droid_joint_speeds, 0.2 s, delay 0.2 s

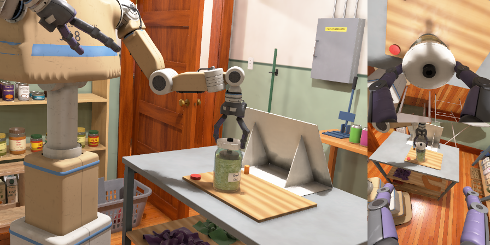R joints 55 73 -23 126 -69 26 165, 351 -235 498, 27 75 -60, 96 -26 10, 126, tips 0 -74 146, 0 74 147. L joints 32 6 2 73 15 -105 153, 464 349 184, 1 0 -100, 99 -13 1, 86, tips 0 52 146, 0 -50 147. Torso joints 742. Base. Camera 982 -933 530, -48 86 -20, 87 50 7

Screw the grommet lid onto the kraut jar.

[0.01, -0.01, 0.00, -0.01, -0.01, 0.00, 0.00, 0.00, 0.000, 0.000, 0.000, 0.000, 0.000, 0.000, 0.01, -0.05, 0.27, 0.00, -0.77, 0.01, -1.40, 0.44, 0.000, 0.000, 0.000, 0.000, 0.000, 0.000, 0.000, 0.000, 0.000, 0.00]
